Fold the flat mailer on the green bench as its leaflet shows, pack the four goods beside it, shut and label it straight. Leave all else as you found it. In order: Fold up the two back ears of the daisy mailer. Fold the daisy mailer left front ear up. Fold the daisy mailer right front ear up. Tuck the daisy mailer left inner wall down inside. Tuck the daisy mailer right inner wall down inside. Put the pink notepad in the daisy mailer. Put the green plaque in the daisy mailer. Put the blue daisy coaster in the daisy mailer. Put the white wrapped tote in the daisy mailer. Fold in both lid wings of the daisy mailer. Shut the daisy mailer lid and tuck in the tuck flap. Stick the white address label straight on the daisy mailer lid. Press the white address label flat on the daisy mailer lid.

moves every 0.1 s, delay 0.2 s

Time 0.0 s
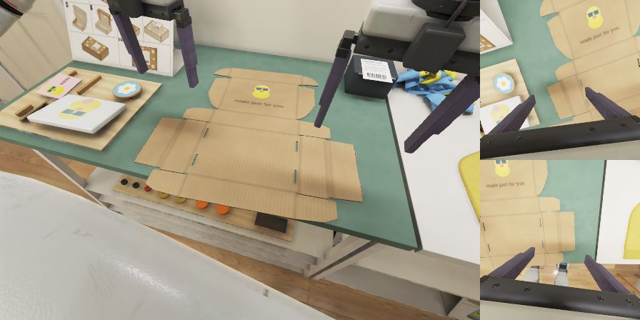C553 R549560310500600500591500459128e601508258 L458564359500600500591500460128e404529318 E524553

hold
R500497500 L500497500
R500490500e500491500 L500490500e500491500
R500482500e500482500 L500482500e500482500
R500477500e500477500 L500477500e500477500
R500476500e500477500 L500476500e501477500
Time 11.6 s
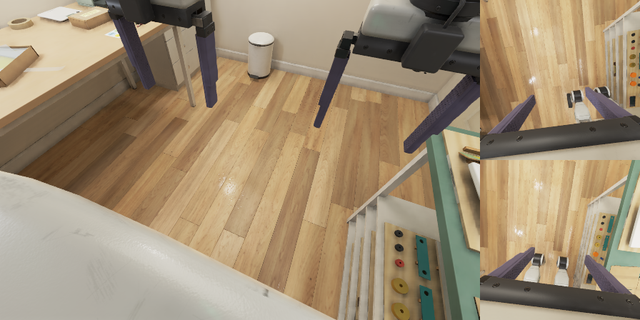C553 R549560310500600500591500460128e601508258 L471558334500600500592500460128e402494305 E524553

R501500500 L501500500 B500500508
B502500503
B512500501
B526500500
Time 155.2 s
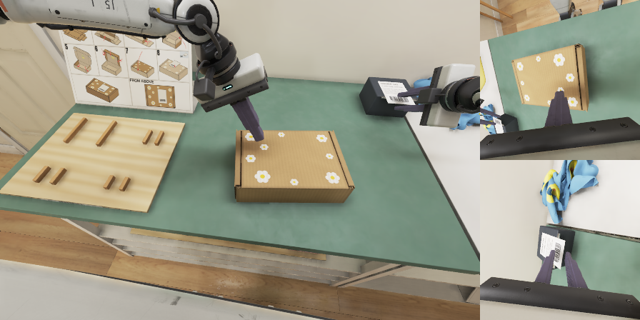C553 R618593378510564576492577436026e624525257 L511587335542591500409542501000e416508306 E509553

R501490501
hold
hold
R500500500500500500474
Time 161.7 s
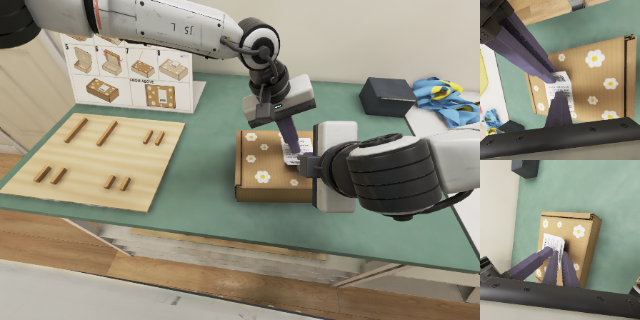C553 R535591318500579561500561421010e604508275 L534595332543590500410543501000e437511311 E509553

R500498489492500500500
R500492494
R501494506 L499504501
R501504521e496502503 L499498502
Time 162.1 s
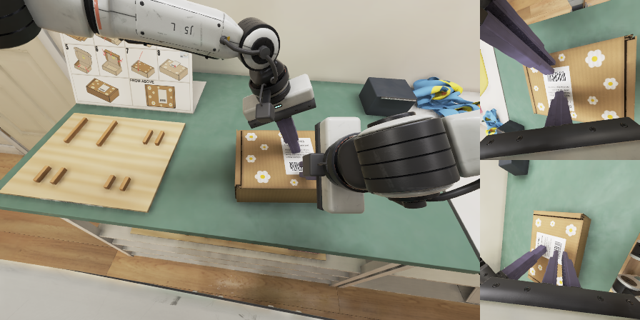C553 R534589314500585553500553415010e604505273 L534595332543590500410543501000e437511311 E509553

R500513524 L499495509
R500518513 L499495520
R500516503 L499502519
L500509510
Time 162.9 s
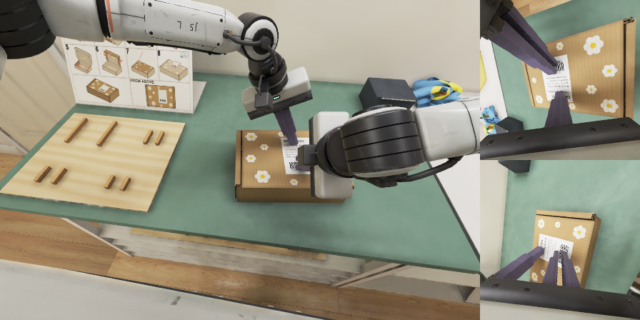C553 R535594321501584554500554416009e603509276 L534595339542591500409542501000e438514312 E509553

R505485498495500500500 L496488499500500504500
R513464497492500500540 L491469497500500507540
R525457496493500501540 L482461491501500508540
R537466492492500500540 L471468485500500509540
R546474492492500500540e532498459 L463478484500500509540
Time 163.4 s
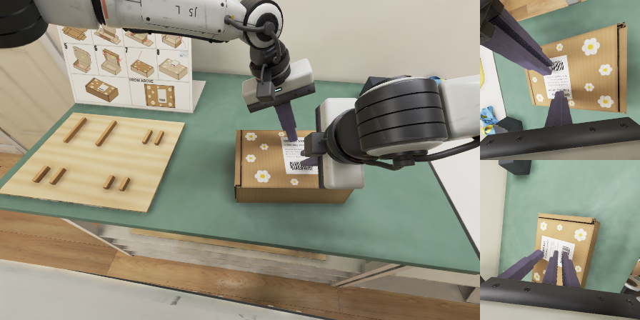C553 R538584320500588548500548412010e610503267 L531586337536593500407536501000e437506309 E509553

R549478493492500500540e530502459 L459483483500500508540
R550479492492501500530 L458485481500500508534
R551480491492501499500 L458486481499500509500
R551480491492500499500 L458486482499500509500
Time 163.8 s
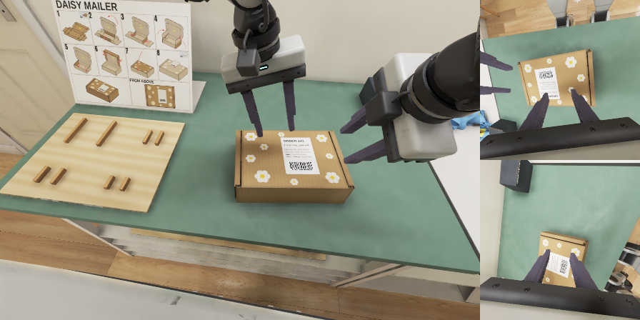C553 R558573317500593537500537407059e623505249 L515577330525597501403525501077e427497304 E509553

R547482492492500499500 L458486481499500509500e478483483
R529488495 L458485481499500509500
R510496498498501499500 L458485481500500509500
L457486481500500509500
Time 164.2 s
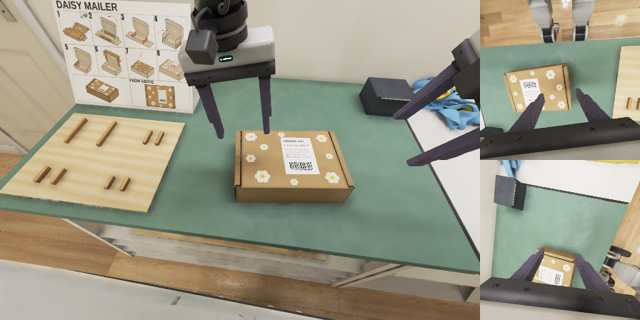C553 R578565313499596527499527404080e628509239 L497571322513599500401513501080e417490297 E509553

L460487482499500509500
L475492489499500506500
hold
L499500500
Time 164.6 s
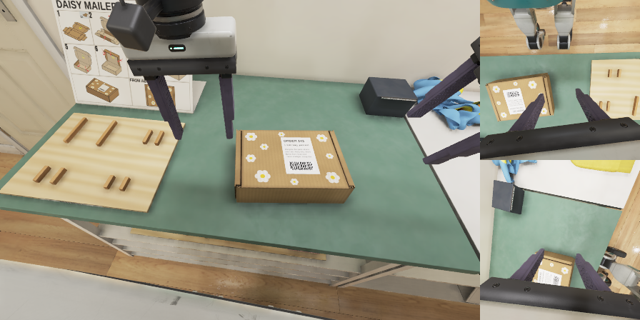C553 R579564313500596526499526404080e628508239 L480565315501600501400501501080e408487290 E509553

hold
R498501499500501500460 L503501500500500500460
R488506493499509503460 L520509502500500497460
R476512487498518506460e496494505 L538518504500500493460
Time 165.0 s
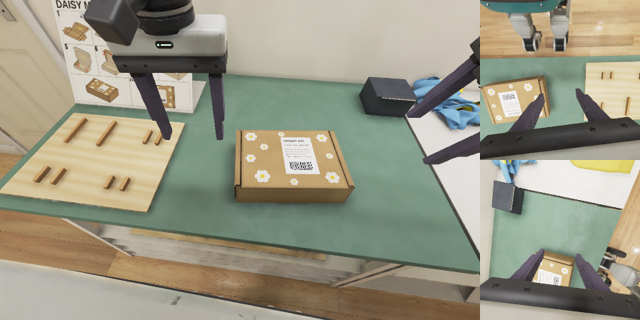C553 R579564313500596526499526404080e628508239 L479564314500600500400500501080e409487291 E509553

R471515484498521507500 L546522505500500492460
R470515483498521508500 L547522505500500491460e527508516
R470516483498522508460 L548522505500500491460e527509516
R470516483498522508460 L548522506500500491500e527512515
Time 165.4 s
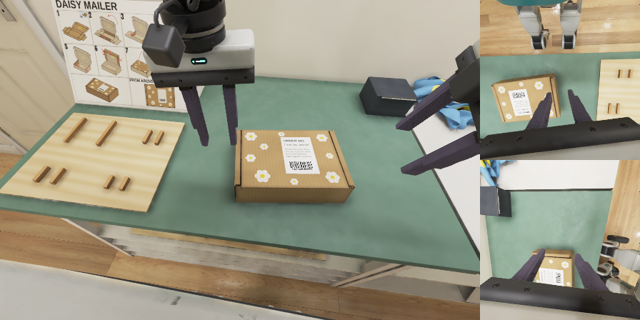C553 R569569307499597524473523407054e626506242 L495572316509600500400509501040e420490297 E509553

R469515483498522508460 L547524505500500491500
R469515483498522508500 L545527504500500491500
R469515484499522508500 L542531503501500490500
R470516484498522508500 L535533502501500491500
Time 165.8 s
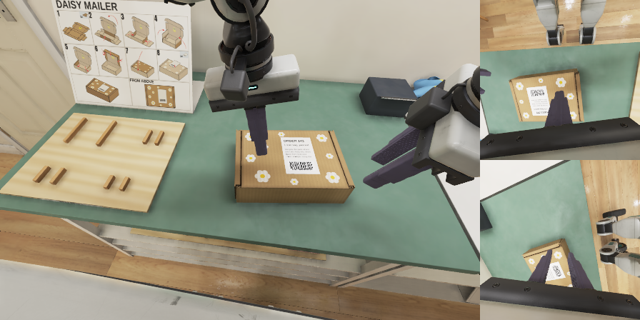C553 R556576300496597523441516421032e623503248 L515582318521598499402521501000e432496304 E509553

R471518486498522508500 L521522501500500494500
R472521490498522508500e484495522
R475526496498522508500e483499524
R479529503498522508500e484506525
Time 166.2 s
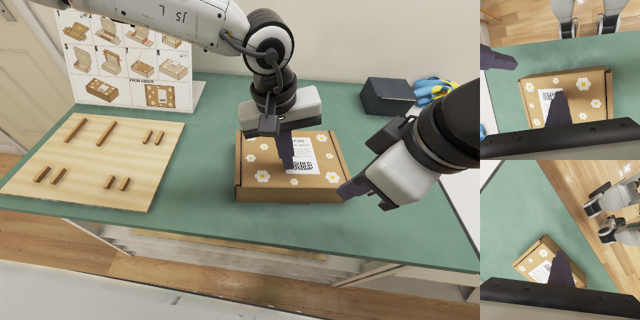C553 R543584294493597522417506444000e616501257 L528593318530595499405530501000e438502307 E509553

R482531509498522508500e486512524
R485532512499522508500
R486532513499522508500
R487530512499520507500 L500502500
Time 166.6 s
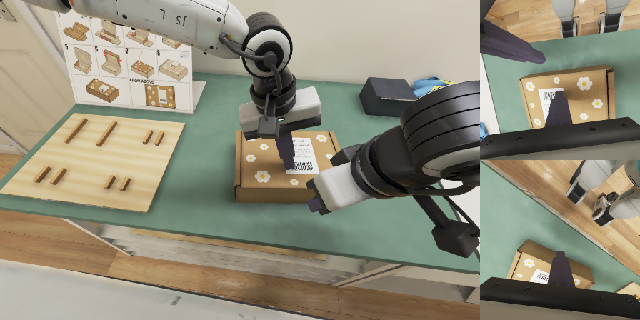C553 R534596296489597522404495474000e609505268 L527593318530595499405530501000e437502307 E509553

R492518507499512504500 L500513500
R498506504500504502500 L500522500
R500500507501501501500 L500517500
R501502512
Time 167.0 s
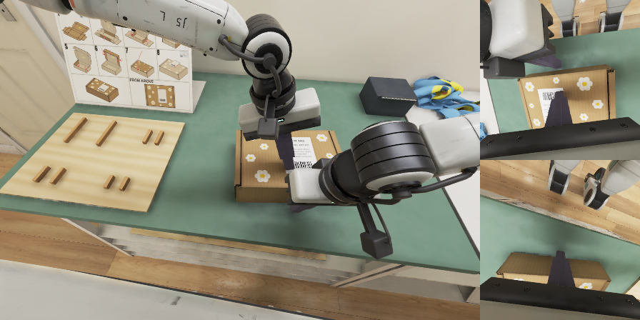C553 R529606300487596523401487497000e607511274 L528595319531595500405531501000e438504308 E509553

R501502518501500500500
R501501520502500500500e497499502
R501500518
hold
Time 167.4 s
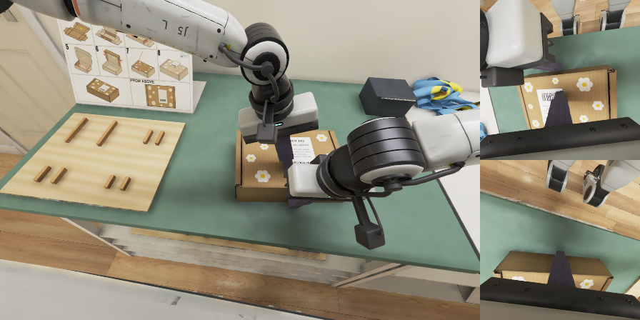C553 R530607304486596524401487497000e606512275 L528595320532595500405532501000e438504309 E509553

L499515493
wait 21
R501498511
hold
hold
R501497494
R502493479 L499513493
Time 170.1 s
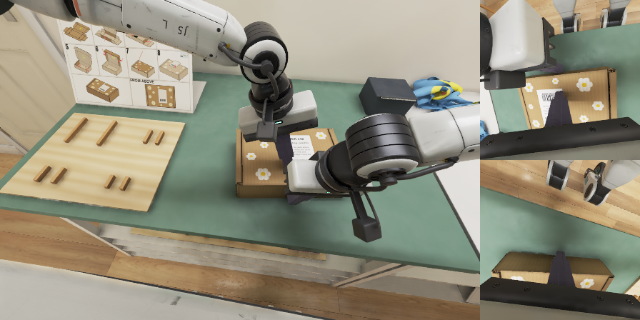C553 R530607305486596524401486497000e606512275 L528595321532595501405532501000e438504309 E509553

R507479476e510485485 L499501494
R515462488500500499500e516477474 L496486494
R525458496496500497500e520479468 L486473497
R534463499492499495540e520486468 L472469498500500500540
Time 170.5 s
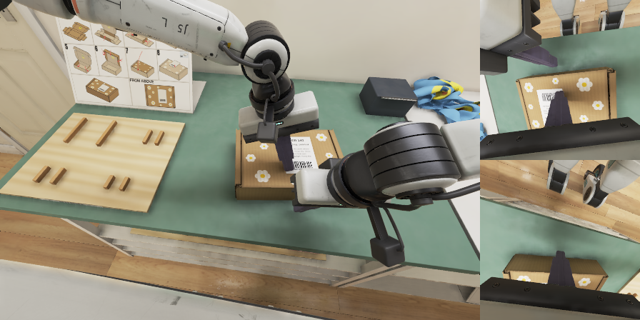C553 R533598297487596526401487497000e610506267 L527593318531595499405531501000e437502307 E509553

R539467500489499494540e517491472 L458478497500500501540
R542470499487499494540 L450488496500500502540
R544473499486499493540 L446493495500500505540
R542476500487499493540 L446494495500500509540
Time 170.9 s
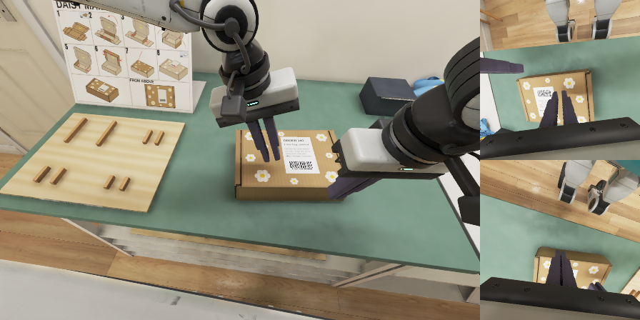C553 R549583297494599512400494498024e619502255 L511583317530595500405530501032e420497302 E509553

R527485499492499496538 L446493495499500511529e473491483
L446493495499500511500e474492482
R502500500 L445493495500500511500e474495482
L445494496500500511500e474497482
